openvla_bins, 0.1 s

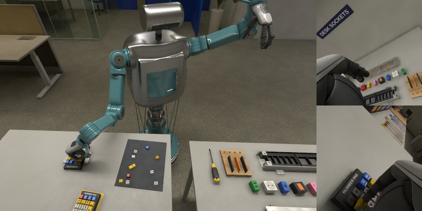R -404 268 856, 0 73 68, -100 -2 2, 4, tips 15 33 124, 16 59 125, 7 45 62. L 421 -286 737, -1 73 68, -35 -64 68, 96, tips 15 12 123, 21 -106 124, 4 -106 125. Base. Camera 819, 0 -73 -68

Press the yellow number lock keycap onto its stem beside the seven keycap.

128 124 123 128 127 127 16 128 127 128 128 128 128 128 128 128 128 128 128 128 128 128 255 128 128 128 128 128 128 128 128 128 128 128 128
